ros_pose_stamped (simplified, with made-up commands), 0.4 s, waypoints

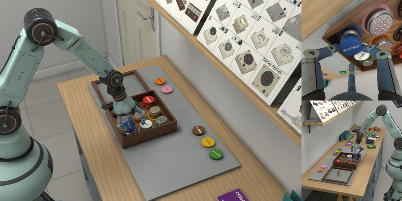R 476 -41 963, 24 -12 -96, 85 51 15, 64, tips 0 -42 144, 29 20 149, -37 22 147. Base. Camera 123 -1206 2052, 28 73 -62, 92 -39 -5
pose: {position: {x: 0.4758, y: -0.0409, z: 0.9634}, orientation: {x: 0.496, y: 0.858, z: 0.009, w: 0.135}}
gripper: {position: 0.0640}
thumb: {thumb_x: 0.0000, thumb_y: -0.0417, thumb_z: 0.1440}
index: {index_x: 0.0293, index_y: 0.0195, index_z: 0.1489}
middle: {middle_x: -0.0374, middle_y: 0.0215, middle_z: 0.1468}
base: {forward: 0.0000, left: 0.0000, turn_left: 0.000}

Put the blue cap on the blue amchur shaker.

pose: {position: {x: 0.4765, y: -0.0405, z: 0.9445}, orientation: {x: 0.498, y: 0.858, z: 0.020, w: 0.127}}
gripper: {position: 0.0486}
thumb: {thumb_x: 0.0000, thumb_y: -0.0372, thumb_z: 0.1431}
index: {index_x: 0.0244, index_y: 0.0125, index_z: 0.1474}
middle: {middle_x: -0.0372, middle_y: 0.0214, middle_z: 0.1469}
base: {forward: 0.0000, left: 0.0001, turn_left: 0.000}
